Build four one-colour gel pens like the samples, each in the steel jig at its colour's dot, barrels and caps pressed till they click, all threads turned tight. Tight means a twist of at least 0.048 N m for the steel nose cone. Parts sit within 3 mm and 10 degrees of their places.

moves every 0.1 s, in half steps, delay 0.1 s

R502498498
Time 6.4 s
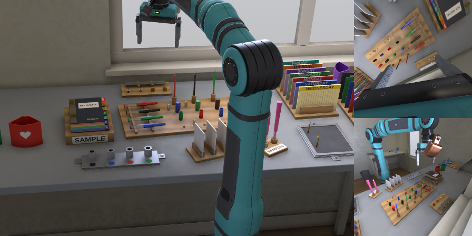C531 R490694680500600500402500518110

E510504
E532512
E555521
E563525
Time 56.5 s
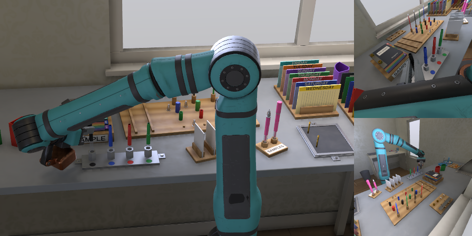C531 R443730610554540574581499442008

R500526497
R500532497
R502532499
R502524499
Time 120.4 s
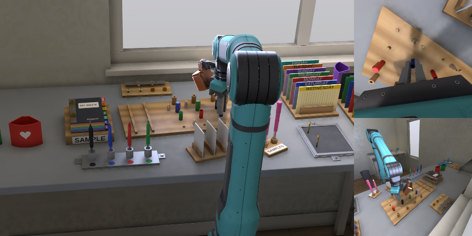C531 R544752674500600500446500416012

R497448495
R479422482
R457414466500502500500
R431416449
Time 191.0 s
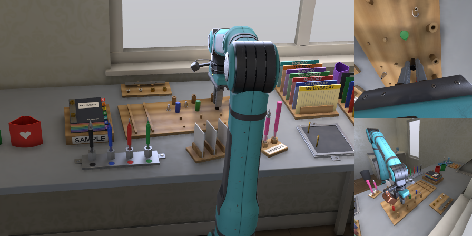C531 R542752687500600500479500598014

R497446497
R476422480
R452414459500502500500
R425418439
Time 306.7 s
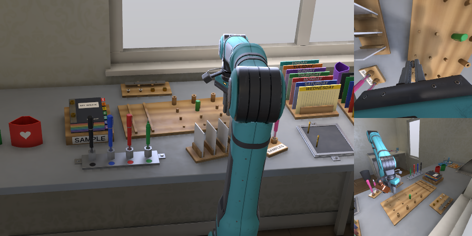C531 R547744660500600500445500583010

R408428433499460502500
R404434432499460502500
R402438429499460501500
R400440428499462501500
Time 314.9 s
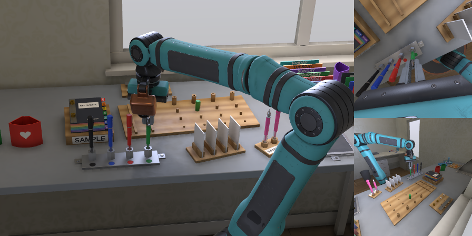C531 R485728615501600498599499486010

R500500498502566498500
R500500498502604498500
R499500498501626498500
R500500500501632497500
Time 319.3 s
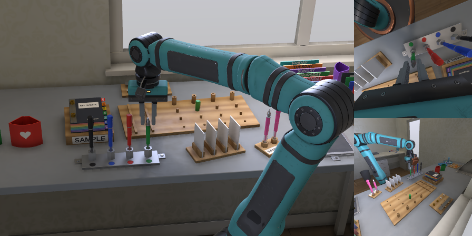C531 R484728615501600498401501487020

R501498498499366504500
R501498498498366503500
R500498497497366503500
R499498498498366504500
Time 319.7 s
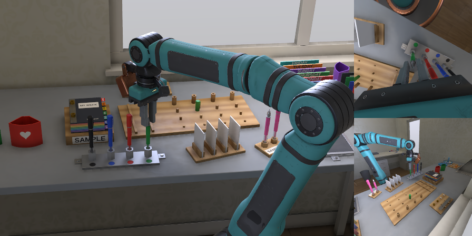C531 R485728615501600498439499421020

R499498498499364503500
R500498500499364504500
R500498498498364504500
R500498498497366504500
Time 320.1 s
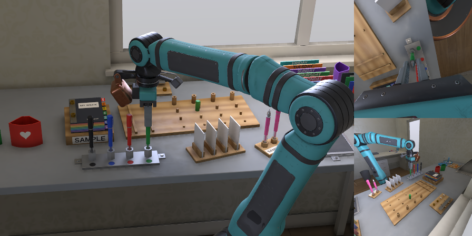C531 R484728615501600498514498401020

R501500498499366502500
R500500500499366502500
R499498499500366503500
R499498498500388503500
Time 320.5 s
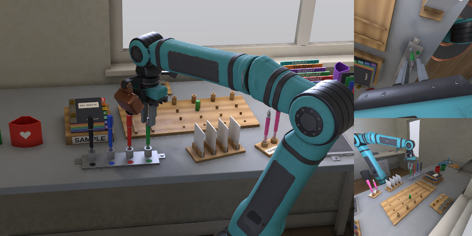C531 R485728615501600498580498440020

R499498498499430503500
hold
hold
hold
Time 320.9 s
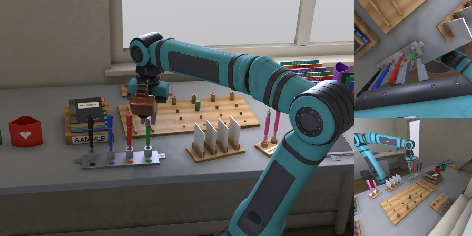C531 R484728615500600498599499485020

hold
R500498498500500498480
hold
hold
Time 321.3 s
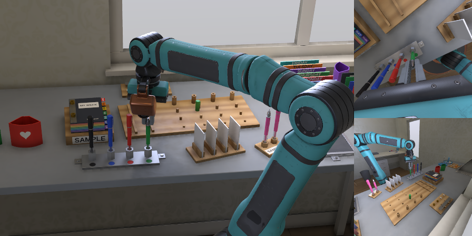C531 R484728615501600498599499486011

hold
R502498498500508500500
R502498498502544500500
R502498498502586498500
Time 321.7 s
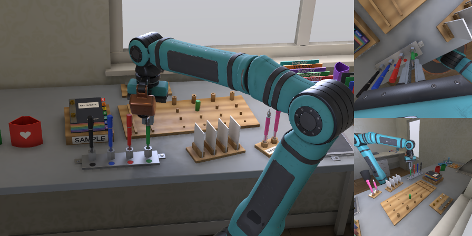C531 R484728615501600497599498483010

R500498498502618498500
R499498498501630497500
R499498498502634496500
R501498499502634496500
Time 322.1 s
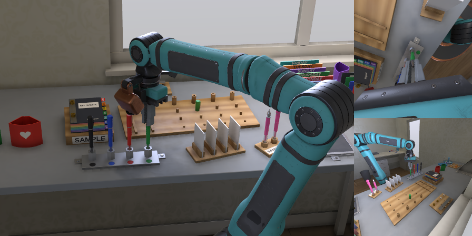C531 R484728615500600498568498426010

R501498498501634496500
R501498498502634496500
R500498498501636496500
R500498498500636496500
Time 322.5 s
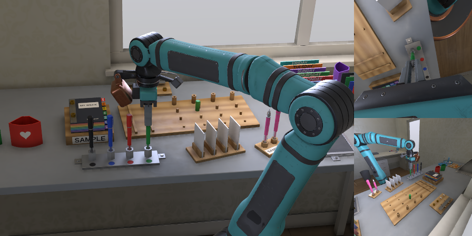C531 R484728616501600498496498400010

R500498498501636496500
R501498497501634497500
R501498497502634496500
R500498497502634496500
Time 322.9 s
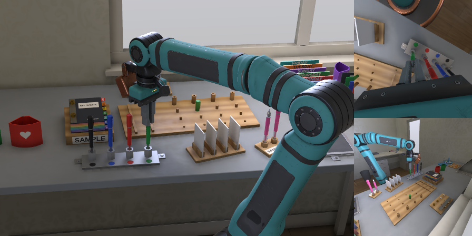C531 R484728616501600498426499433010

R500498497501634496500
R499498497502634496500
R500498498501634496500
R500498498500636496500
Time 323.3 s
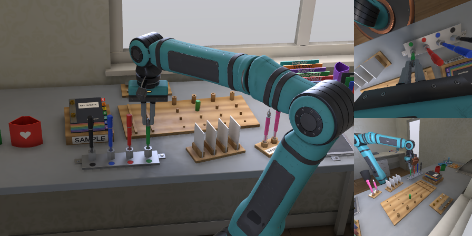C531 R484728615501600498400501505010

R502498498501636496500
R501498497501636496500
R501498497501634494500
R500498497500634494500
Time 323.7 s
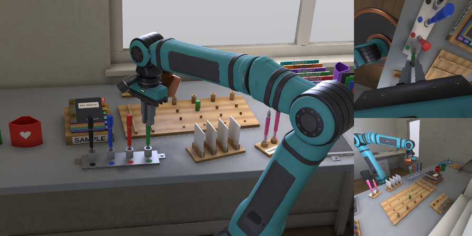C531 R484728615500600498434502575010

R500498497501634496500
R501498498500634496500
R500498498501636496500
R500498498500628498510
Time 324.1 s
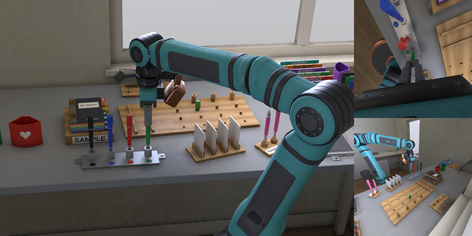C531 R484728615501600498506502600010

R500498498500592498500
R499500498499542498500
R499500498500474500500
R499500498498418501500
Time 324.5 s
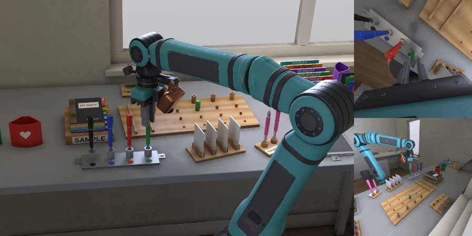C531 R484728615501600498551501586020

R501498497499382503500
R499498498499368503500
R500498498499366504500
R500498498498366504500
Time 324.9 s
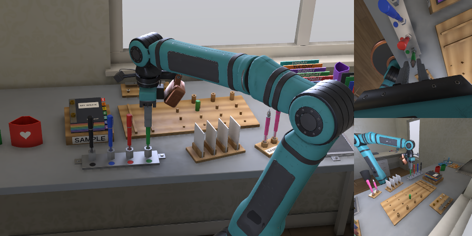C531 R484728615501600498488502599020

R500498498499366504500
R501498498499364502500
R501498498501364503500
R500498500500366503500
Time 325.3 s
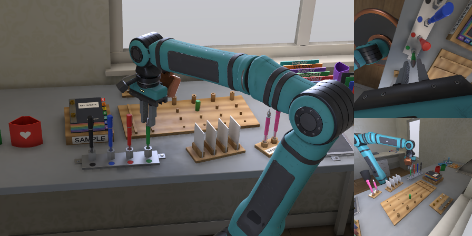C531 R485728615501600497421502562020

R499498498499366503500
R499498498499366503500
R500500498499366504500
R500500498498366504500
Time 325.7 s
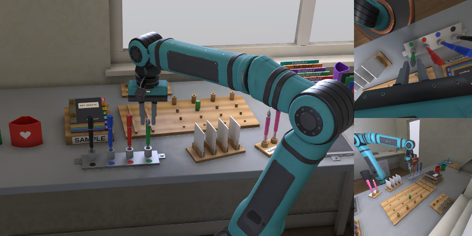C531 R484728615502600498401501488020

R500498498499366504500
R501498498498364504500
R501498498498364503500
R499498499498364504500
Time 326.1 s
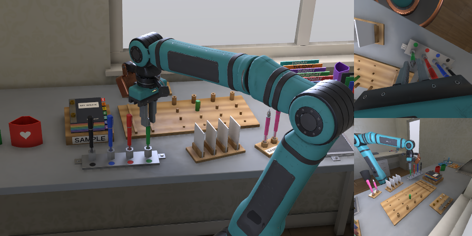C531 R485728615501600498439499421020

R499498498499366503500
R499498498499366503500
R500498498498366502500
R500500498498366504500
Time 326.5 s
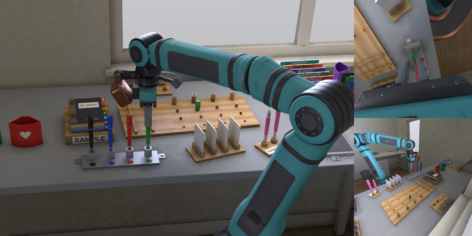C531 R485728615501600498513498401020

R500500498499366504500
R501498498498366504500
R500498500499364502500
R499498499499372501500
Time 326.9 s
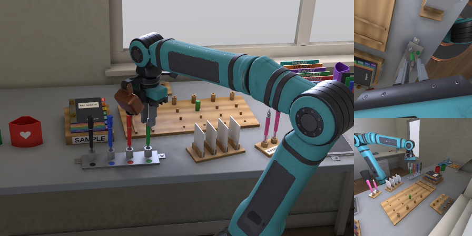C531 R485728615501600498580498439020

R499498498498408501500
R499498498
hold
hold
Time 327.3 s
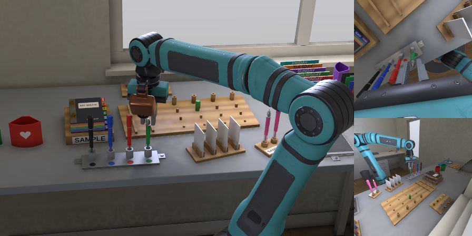C531 R484728615501600498599499485020

hold
hold
R500498498500500500480
hold
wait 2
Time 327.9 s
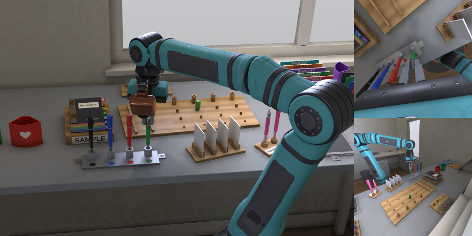C531 R484728615501600497599498485011

R500500498502524500500
R500500498502566500500
R500500498502604498500
R499500498501624498500
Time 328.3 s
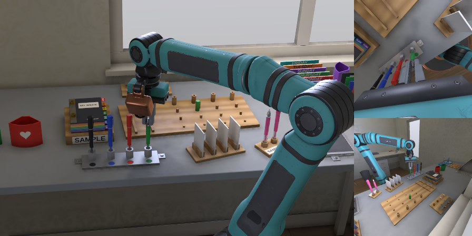C531 R484728615501600498594498465010

R499500498501632497500
R502500499502634496500
R501500499501634496500
R501500498500634496500
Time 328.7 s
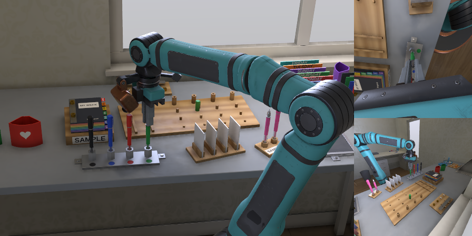C531 R484728615501600498543498410010

R501500498501634496500
R500500498501636496500
R500500498502636496500
R500500498501636496500
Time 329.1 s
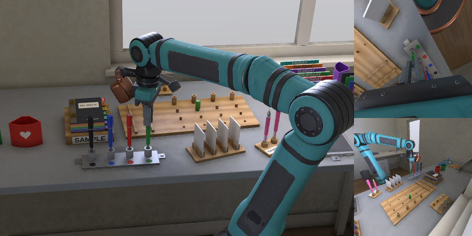C531 R484728615501600498466498406010

R501500497503634496500
R500500497502634496500
R500500497501634496500
R501500498500634496500
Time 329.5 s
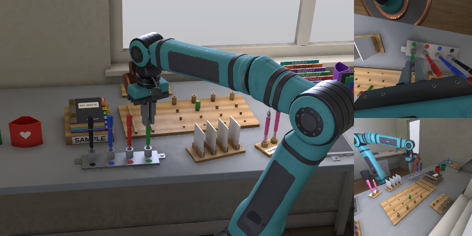C531 R484728615501600498409500458010

R501500498501634496500
R500500498501636496500
R500500498502636496500
R500500498501636496500
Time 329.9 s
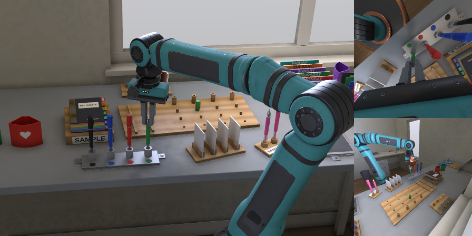C531 R484728615500600498406501535010

R499500498502634495500
R500500497501634494500
R501500499501634496500
R501500498499634497500
